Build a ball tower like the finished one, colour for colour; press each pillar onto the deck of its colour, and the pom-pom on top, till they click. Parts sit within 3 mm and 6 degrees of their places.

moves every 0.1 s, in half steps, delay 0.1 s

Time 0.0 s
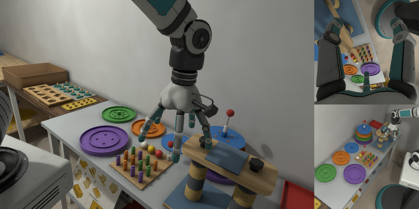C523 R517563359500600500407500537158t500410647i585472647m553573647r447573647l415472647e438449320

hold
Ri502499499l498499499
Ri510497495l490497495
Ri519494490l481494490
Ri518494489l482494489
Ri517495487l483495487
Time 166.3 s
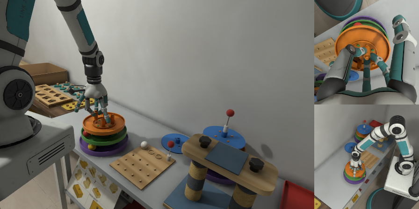C523 R436599449500600500543500590012t500487645i590471645m509512645r492512645l402468641e422457386

R503516494
R503518494
R502516496
R500518496
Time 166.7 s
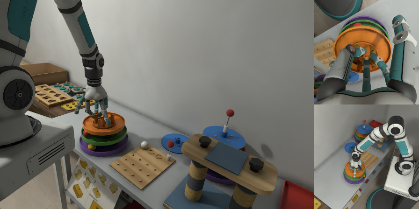C523 R436602448500600500543500590012t500487645i590471645m509512645r492512645l402468641e423458388

R502520498
R502524496
R502530496t500521485r511484488
R504530496t500523484m488484487r511483487
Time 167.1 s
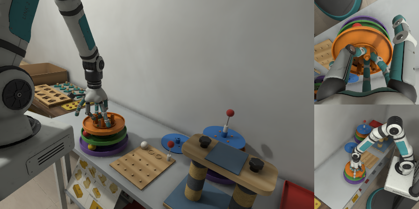C523 R436604448500600501543499590011t500487645i590471645m509511645r493511645l402468641e423459390

R504528496t500525482m486482486r513482486
R502518496t500526481m485481485r514481485
R502508496
R500500496r514480484
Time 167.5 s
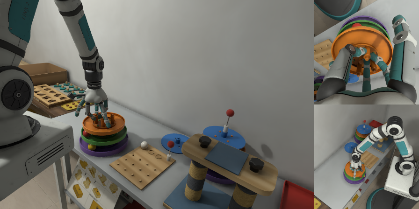C523 R436604448500600501543499590011t500487644i590471645m509511644r493511644l402468641e423459389

R500492496
R500492496
hold
hold
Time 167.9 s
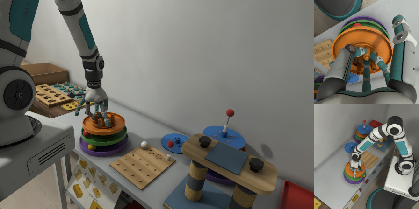C523 R436603448500600500543500590012t500487645i590471645m509512645r492511645l402468641e423459389

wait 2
Rm485480484
Rt500514492m492489493r508489493l499500500
R502502496t500501500m500499500r500499500
Rt500499500m500501500r500501500
Rm500501499
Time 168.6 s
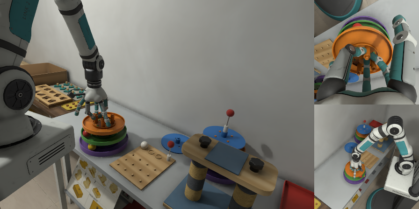C523 R436603448500600500543499590014t500485646i590471645m510513646r492512646l402468641e423459389

R500500498t500500499r500500499l501500501
Rt500500499m500500499r499500499l500500501
R500494498t500496499m502503499r497503499
R502484496m502503500r497504500
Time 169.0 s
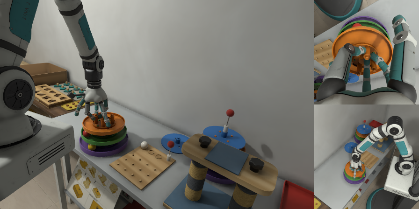C523 R436604448500600500543500590016t500484645i590471645m510514645r491513645l401468641e423459389

R509470495t500497500i503499499l498499499
R521456496500502500500t500497501i513496492m501502501r498503501l494498496
R545454493500508500500i513496492m501502501l489497492
R577464490500516500500t500497501i512496492m501502501r499501501l492498494
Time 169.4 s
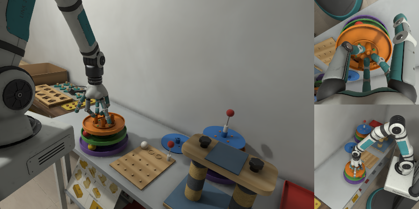C523 R439596448500600500544500590025t500480645i597469641m512517645r488517645l399467639e423456383

R600478489500524500500t500494501i512496491m504505501r496504501
R608494486500528500500t500491501i509497492m505507501r495507501l496498497
R610508486500530500500i506498494m505506501r495507501l496498496
R608518486500532500500
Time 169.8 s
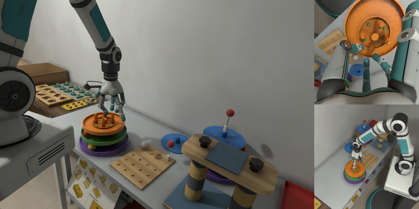C523 R460593445500600500560500580039t500472646i610464632m516522646r484522646l392465634e431457382

R606528487500532498500i502499498l496499496
R602536487500532498500t500499500i502499498
R596550486500532498500m500501500l495499495
R586564487500530498500i504499496
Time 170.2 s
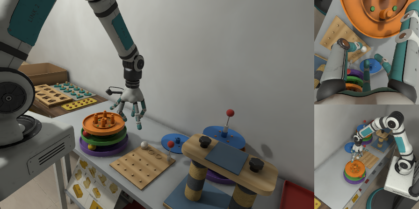C523 R483600443499600500577500563046t500469646i608465633m518524647r482525647l392465634e444464388

R567574491500522498500
R543580495500512498500i503499498
R521568496
R504546496i504499496
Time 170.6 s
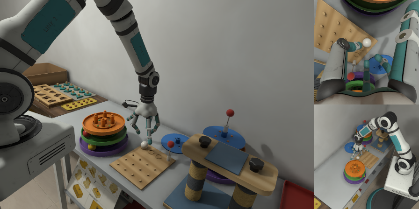C523 R496617441500600500585500552046t500469646i609464632m518525647r482525647l392465633e455474395

R498524498500500500500
hold
hold
hold
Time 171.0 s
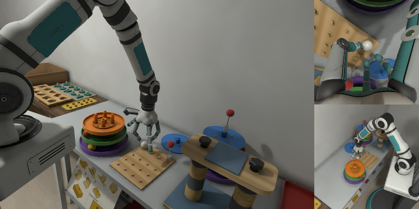C523 R496621441500600500585500552046t500469646i613464629m518525647r482525647l392465633e457476396

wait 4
R498500500
hold
hold
hold
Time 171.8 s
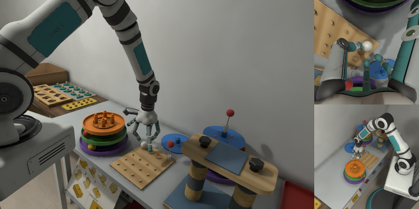C523 R496621441500600500585500552046t500469646i613464629m518525647r482525647l392465633e457476396

R498520500
R498540500
R498544500
R500532500t500501500m499498500r502498500
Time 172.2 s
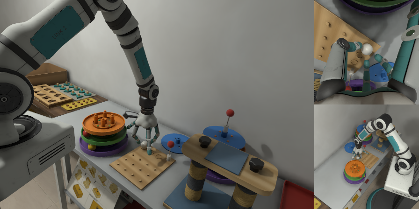C523 R496628441500600500585500552046t500469646i613464629m518525647r482525647l392465633e459480399

R500518498t500504500m497496500r503495500
R500510498t500504500m497496500r503495500
Rt500504501m497495500r504495500
Rt500504500m497496499r503496499
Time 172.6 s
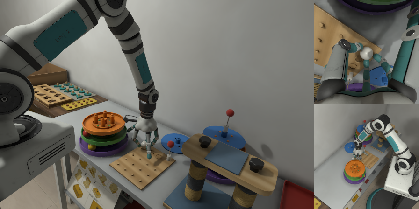C523 R496631441500600500585500552036t500473647i613464629m515521647r485520647l392465633e460482401

Rt500505500m498497500
Rt500504498i499500501m498497498r502497498l496498496
Rt500506497i496501504m496495497r504495497l499499499
Rt500508495i494502505m495493496r505493496l502500502
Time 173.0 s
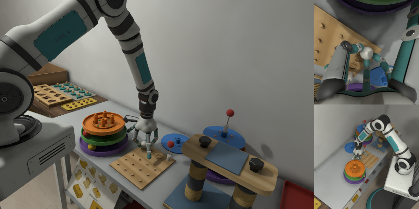C523 R496631441500600500585500552032t500475647i612464630m514519646r486519646l391465633e460482401

Rt500508496i494502505l505502504
Ri494502505l506502504
Ri494502505l505502504
R498490498i494502505l506502504
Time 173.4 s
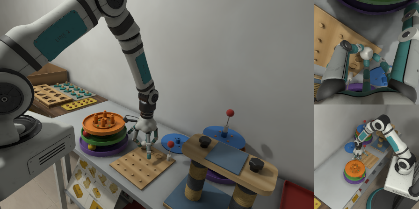C523 R496631441500600500585500552031t500476646i604466636m514519646r487518646l398467638e460482401

R498476498i494502504l506502504
R500454498
R498436498i497501502r505494497l504501502
R492416497i496501502l503501502
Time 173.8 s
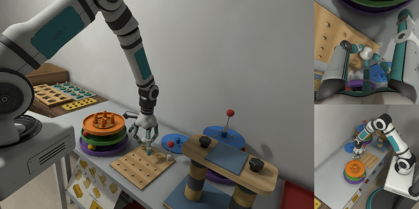C523 R496623441500600500585500552031t500476646i598468641m514519646r487518646l404469642e457477397

R482402496500498500500l503501502
R464400494498494502500
R449408490498494502500i496501502
R433422489498492504500
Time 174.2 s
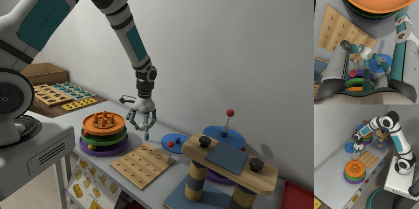C523 R488602440500600499584501555031t500476646i594469643m514519646r487518646l406470644e445464387

R419436487498492504500
R409452486498492504500i497501501
R401464483498492504500
R397478483498492504500
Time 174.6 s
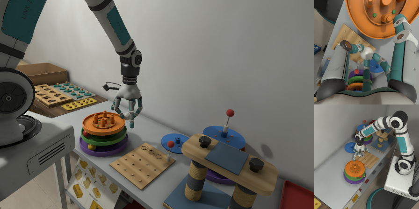C523 R469591438498600498580503560031t500476646i590471645m514519646r487518646l407470644e433456378

R397490483498492504500
R397504483498494504500
R401514483498494504500
R415528485500496504500
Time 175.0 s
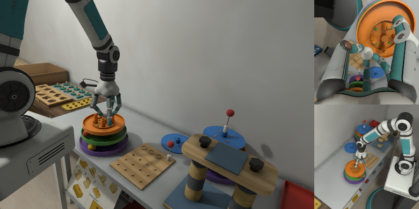C523 R447591434496600496577506564031t500476646i589471645m514519646r487518646l407470644e424453374

R435540487
R465538492
R488528497500498502500
R498514496
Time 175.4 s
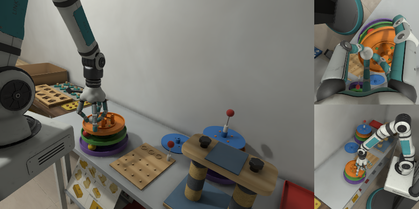C523 R437599433495600495576507564031t500476646i590471645m514519646r487518646l407470644e423454379

hold
hold
hold
hold
hold
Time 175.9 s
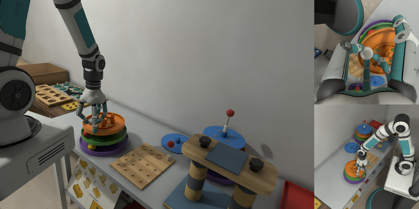C523 R437600433495600495576507565031t500476646i590471645m514519646r487518646l407470644e423454379

hold
R502500498
hold
R502498498
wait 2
R502516498
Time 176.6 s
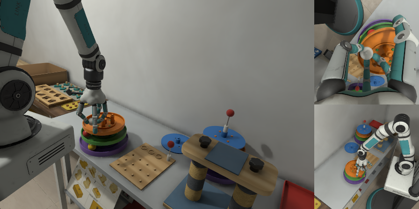C523 R437600433495600495576507565031t500476646i590471645m514519646r487518646l407470644e423454379

R502530496
R502528498
R502518498t500506498m496495498r503495498
R502508498t500502499m499498499r501498499
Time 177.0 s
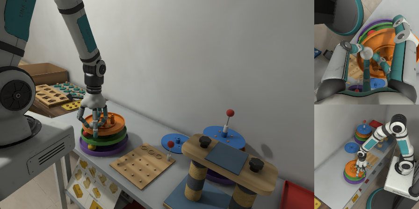C523 R438605433495600495576507565031t500476646i590471645m514519646r487518646l407470644e425457384

R500504496t500500499m500501500r500501500
Rt500499500r500501500
Rm501501500r500501500
Rt500499500r499501500
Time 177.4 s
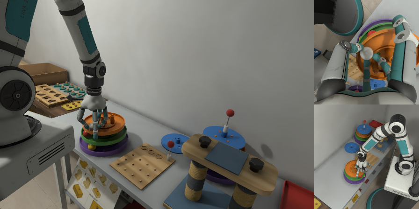C523 R438606433495600495576507565034t500474646i590471645m515520647r486520647l407470644e425457385

Rt500497500m502502500r498503500
Rm502502500
Ri507498497m502503500r498503500l495498497
R502496498i513496493r498502500l490497493
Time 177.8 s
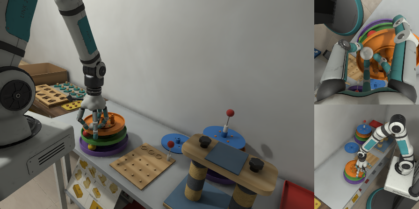C523 R438606433495600495576507565039t500471646i590471645m516522647r484522647l406470644e425457385

R502488498i513496492l486496490
R502478498i512496491l487496490
R502460498i511496491l490497492
R510446499i509497493
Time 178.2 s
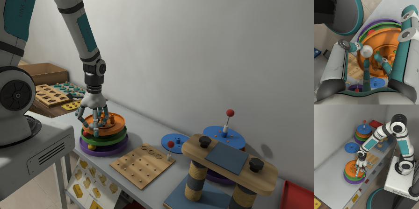C523 R438601433495600495576507565042t500471646i607465634m517523647r483524647l390465632e424455381

R534446506l497499497
R563456513t500501500i503499498m499499500r501499500
R586472521500500500500t500504500m497496500r503496500
R600486525502500498500t500504500
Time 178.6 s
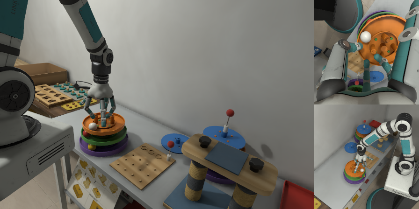C523 R450592436495600496576507565039t500472646i612463630m516522647r484523647l388464630e426454376

R604498525t500504500m497496500r503496500
R604504525500498496500t500503499i501500499m498498499r502498499
R604508525500496496500t500501500m499499500r501499500
R604512525502498496500t500501500m499499500r501499500
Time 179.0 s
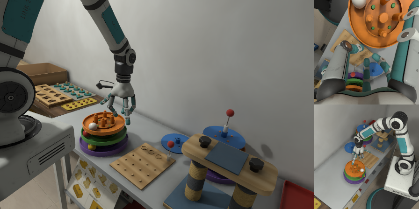C523 R472593442496600496575505566031t500476646i611464631m514519646r486519646l388464629e436458383

R602516525t500504499i500500499m498497499r502497499l502500502
R602520525502498496500t500499500i502499498m500499500r500499500l500499500
R602522525t500499500i504499496m500501500r499500500
R600524525502498496500t500499501i504499496l499500499
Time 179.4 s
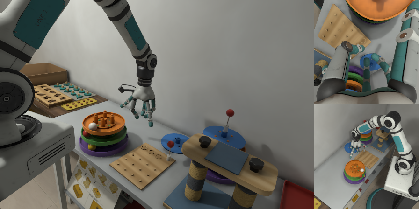C523 R492597447497600498574504567028t500477646i610464632m513517646r487517646l388463630e445464389

R598528525
R598530525502498496500i503499497
R596534522504498496500
R594538522t500498500m502501500r499502500
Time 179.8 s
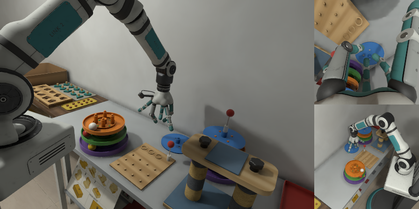C523 R517604453499600499573502568030t500477647i611464631m513519646r486518646l389464631e461479396

R592546524
R586552521502498498500
R571556518
R553556514
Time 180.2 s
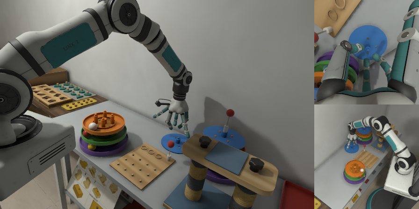C523 R535616458499600500573501569034t500475647i612464630m515520646r485520646l389464631e472496401

R529546507
R512530501
R502512500
R498502500500500498500
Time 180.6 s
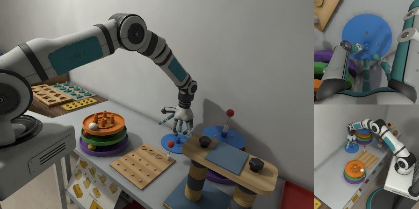C523 R540623459499600500573500569034t500475647i612464630m515520646r485520646l389464631e476504403

hold
hold
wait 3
R496496498
hold
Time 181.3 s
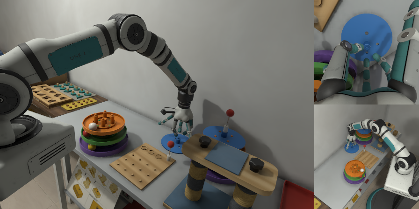C523 R539623459500600500573500569034t500475647i612464630m515520646r485520646l389464631e475504403

hold
hold
R498520500
R496540500
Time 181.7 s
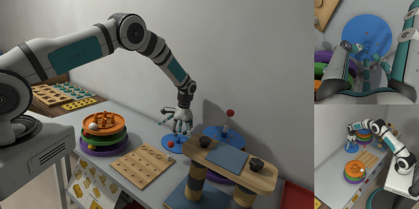C523 R539624459500600500573500569034t500475647i612464630m515520646r485520646l389464631e476505403

R496542498
R498530498t500502500i501500499m499499500r501499500
R500520498t500505500m497497500r503496500
R500510500t500505500
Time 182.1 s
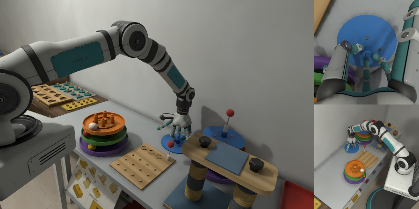C523 R539632459500600500573500569030t500477647i611464631m514519646r486519647l389464631e477510404

Rt500505500i502499498m497496500r503496500
Rt500505500m497496500r503496500
Rm497496500r503496500
R498498498t500504498m498498498r502497498
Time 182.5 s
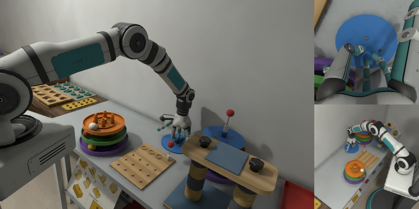C523 R539633459500600500573500569021t500482647i612464630m511515647r489515647l389464631e477510404

Rt500512492i498501502m494492494r507491493l501500501
Rt500519487i495502505m490487490r511486489l504501504
Rt500520487i492502507m490486490r511485489l507502506
Rt500520487i493502506m489485489r511484488l507503506
